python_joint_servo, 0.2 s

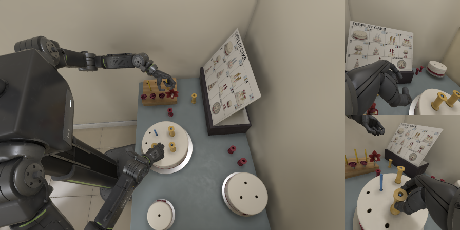R joints -1 44 -41 122 25 -43 46, 361 -81 160, -9 44 -89, 97 26 3, 15, tips 13 25 105, 20 54 105, 6 52 106, -8 33 49, -17 31 47. L joints 3 40 -14 107 74 -43 23, 486 161 260, 0 -78 -62, -100 5 -5, 14, tips 14 -21 90, 14 -58 92, 6 -37 62, -8 -34 55, -18 -33 50. Torso joints 856. Base. Camera 446 -340 953, 4 46 -89, 97 -23 -7
right.servo_j([-0.021, 0.764, -0.719, 2.122, 0.435, -0.744, 0.808])
right.gripper.move(0.015)
right.move_thumb(0.013, 0.025, 0.105)
right.move_index(0.020, 0.054, 0.105)
right.move_middle(0.006, 0.052, 0.106)
right.move_ring(-0.008, 0.033, 0.049)
right.move_little(-0.017, 0.031, 0.047)
left.servo_j([0.058, 0.695, -0.240, 1.874, 1.296, -0.759, 0.396])
left.gripper.move(0.014)
left.move_thumb(0.014, -0.021, 0.090)
left.move_index(0.014, -0.058, 0.092)
left.move_middle(0.006, -0.037, 0.062)
left.move_ring(-0.008, -0.034, 0.055)
left.move_little(-0.018, -0.033, 0.050)
torso.move(0.856)
base.move(0.000, 0.000, 0.000)

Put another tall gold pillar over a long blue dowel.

right.servo_j([-0.021, 0.763, -0.720, 2.121, 0.435, -0.745, 0.808])
right.gripper.move(0.017)
right.move_thumb(0.013, 0.024, 0.105)
right.move_index(0.020, 0.055, 0.105)
right.move_middle(0.006, 0.054, 0.106)
right.move_little(-0.017, 0.032, 0.046)
left.move_thumb(0.014, -0.020, 0.090)
left.move_index(0.014, -0.058, 0.091)
left.move_little(-0.018, -0.033, 0.049)
